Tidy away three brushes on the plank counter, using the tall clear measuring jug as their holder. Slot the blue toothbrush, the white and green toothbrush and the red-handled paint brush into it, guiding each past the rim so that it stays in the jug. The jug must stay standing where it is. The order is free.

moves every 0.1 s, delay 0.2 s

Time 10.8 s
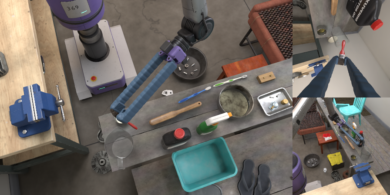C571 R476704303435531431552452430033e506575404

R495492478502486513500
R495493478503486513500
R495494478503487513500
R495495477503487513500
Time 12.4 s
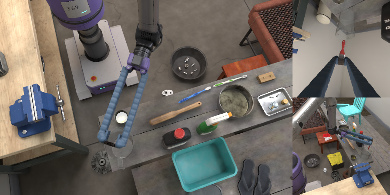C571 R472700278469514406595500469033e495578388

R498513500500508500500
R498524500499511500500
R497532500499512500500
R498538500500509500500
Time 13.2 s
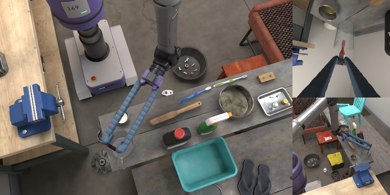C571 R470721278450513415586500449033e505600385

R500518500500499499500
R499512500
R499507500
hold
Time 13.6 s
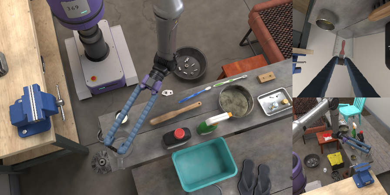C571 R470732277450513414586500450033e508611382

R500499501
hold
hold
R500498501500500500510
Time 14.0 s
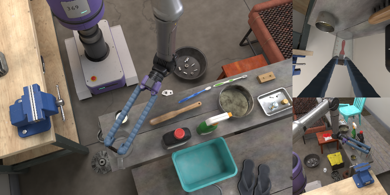C571 R470734277450514414587500450033e508613381

R500498501500500500506
hold
hold
hold
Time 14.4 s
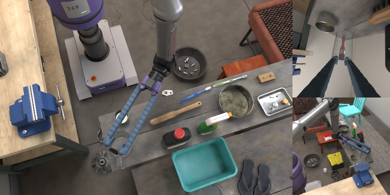C571 R470734277450514414586500450039e508612381

hold
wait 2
R506489507501501499500
R515481516502503497500
R527478526504505496497
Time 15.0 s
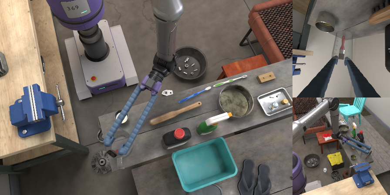C571 R470733277450514415586500450039e508612381

R535481530506506494492
R540485532506507493500
R541488533507507493495
R543493533507507493500
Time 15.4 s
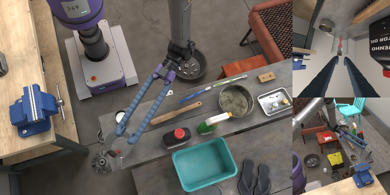C571 R483725288446523419583497444032e512600393

R543496533507507493500
R543499532507507493500
R543501532507507493500
R543504531507507493500
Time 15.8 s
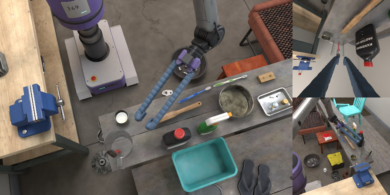C571 R502723303441537428576495435027e517591406

R543506531506507492500
R542509531506506492500
R541510530507506492500
R542513530507506493500
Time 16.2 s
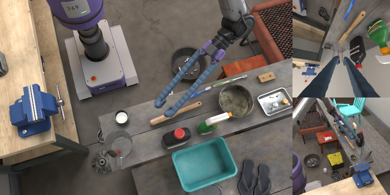C571 R521726316438550439568494427027e522592414

R541516529507506493500
R540519528506506492500
R540520528506506492500
R539522527506506493500
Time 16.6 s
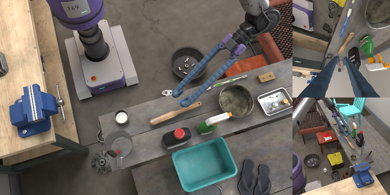C571 R540733329439562451560495420027e527599418

R538525526506506493500
R536528525506506492500
R534531524505506492500
R529532521505505494500
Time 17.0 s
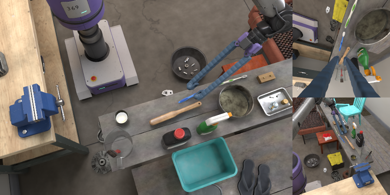C571 R557743341441572463551497414027e532612419

R524533517504504495500
R516529512503503495500
R509522507502502496500
R504513502
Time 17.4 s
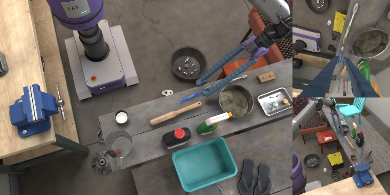C571 R570758350445579472545500411027e536630419

R501508501501501499500
hold
R499498500500500499500
hold
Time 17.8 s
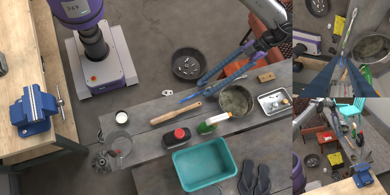C571 R572764352446581475543500410027e536637419

R500498500
hold
R499501500
R499502500500499500500
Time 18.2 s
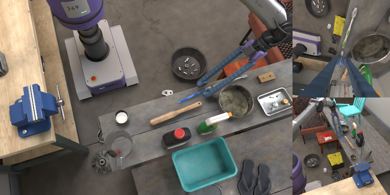C571 R572764351447581475543500410027e536635418

R500504500
R500503501
R500504501
R499504501
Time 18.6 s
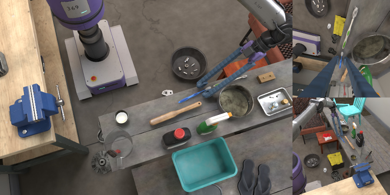C571 R571765351447581474544500410027e536636418

R499504501
R500504500
R500504500
R499505501
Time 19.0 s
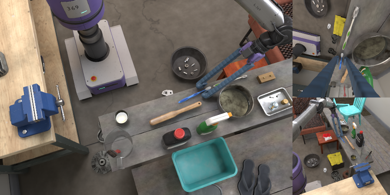C571 R571768351447581474544500410027e536638418

R500498501500500500497
hold
hold
hold
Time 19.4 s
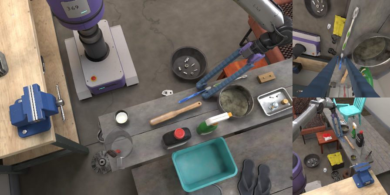C571 R572768351447581474544500410024e537639418

hold
hold
R499499500500500500477
hold
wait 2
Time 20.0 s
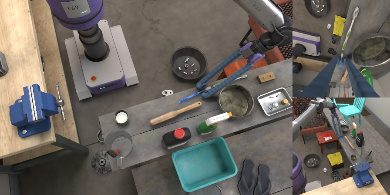C571 R572768351447581474544500410023e537639418

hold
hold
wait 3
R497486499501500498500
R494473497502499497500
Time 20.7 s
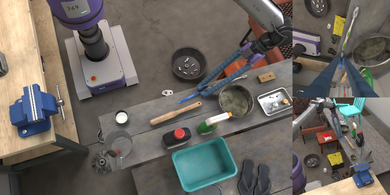C571 R571768351447581474544500410005e537639418

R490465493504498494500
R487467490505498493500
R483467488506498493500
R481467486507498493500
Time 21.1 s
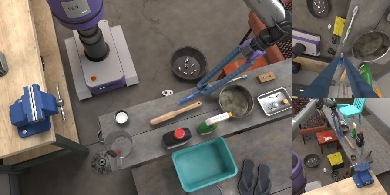C571 R569760349451584475546500411007e533621416

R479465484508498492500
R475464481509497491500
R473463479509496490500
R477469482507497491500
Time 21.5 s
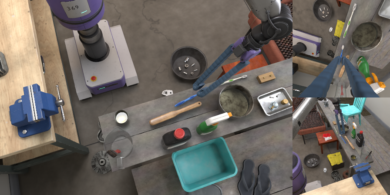C571 R561746343462591481550503413000e521594409

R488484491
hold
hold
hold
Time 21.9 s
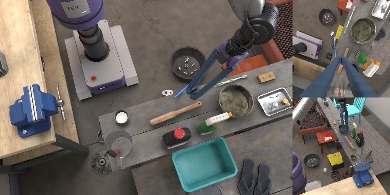C571 R552734336475596488554504416000e505575402

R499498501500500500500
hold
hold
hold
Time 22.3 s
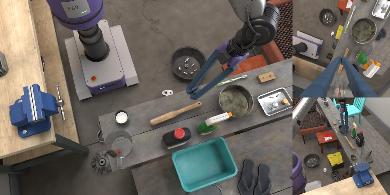C571 R552735336474596489554505416000e506576402

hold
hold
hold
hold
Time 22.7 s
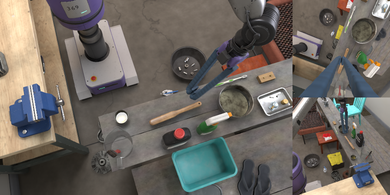C571 R552735336474596489554505416000e505576402

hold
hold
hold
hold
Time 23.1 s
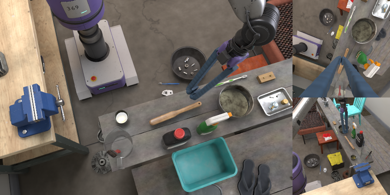C571 R552735336474596489554505416000e505576402

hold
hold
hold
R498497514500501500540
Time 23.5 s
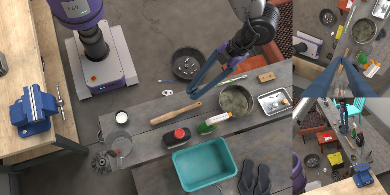C571 R552735336474596489554505416000e505576402

R495496529500502500500
R493493543499503500500
R492493550499504500500
R492495553500505501500
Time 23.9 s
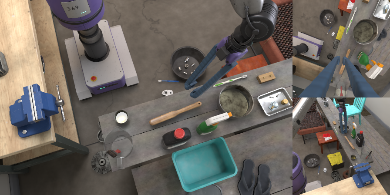C571 R551734342474596489553505415028e505572405

R492497554501506501500
R492499554501506501500
R492501554501507501500
R494506553501507501500
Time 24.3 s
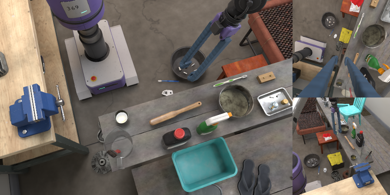C571 R548733364473596489547502412040e505562418

R494511552501508501500
R494516550501508501500
R494521548501508501500
R494528544501508501500
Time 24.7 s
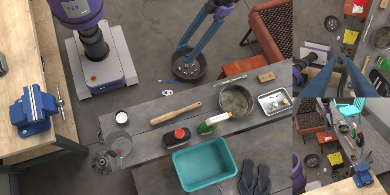C571 R545736387471595490538502407040e507558429

R494532541501508501500
R494537537501508501500
R493540534501508500500
R493543530501508500500
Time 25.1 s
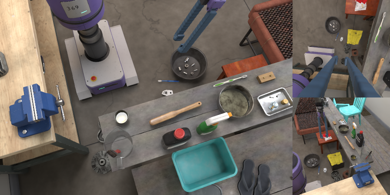C571 R542748407469595493526501404040e514562437

R494544527500507500500
R494546524500507500500
R493547522500507499500
R493548519500506499500
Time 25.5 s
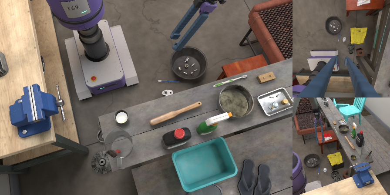C571 R540767420467594496515501401040e523574440

R494548517500506499500
R494549516500505499500
R493549514500505499500
R493550513500504499500
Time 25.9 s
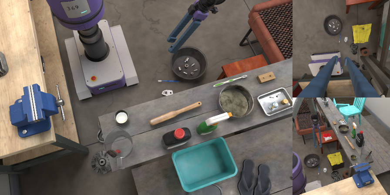C571 R537789429465594498506500400040e532590442

R494550511500503499500
R493551510
R493551510
R493551509
